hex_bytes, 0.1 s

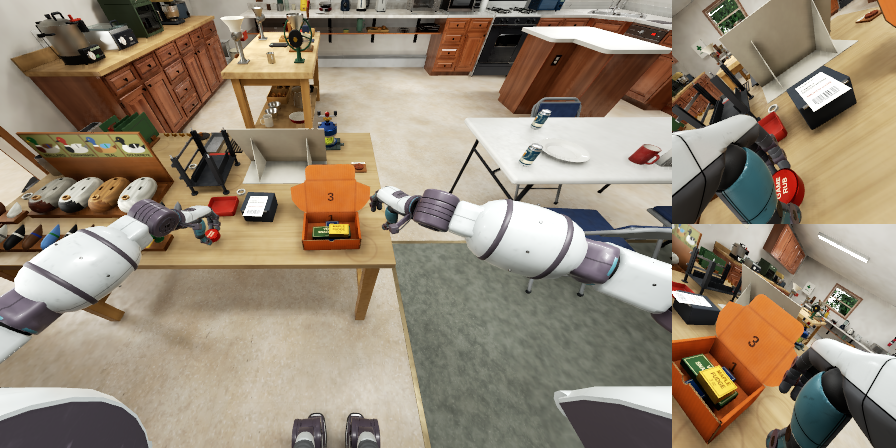R 152 564 508, -9 97 24, -35 -26 90, 53, tips 21 21 153, 30 94 154, 6 94 154. L -472 675 520, -1 100 1, 0 1 -100, 45, tips 21 -23 153, 30 -89 155, 5 -89 155. Base. Head 0 50. Camera 1535, 0 77 64, 100 0 0

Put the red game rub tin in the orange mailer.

8008008008008008008DB8008008008008008008008008009037F1750800800800BEC800800800800800800800800800800800800800800
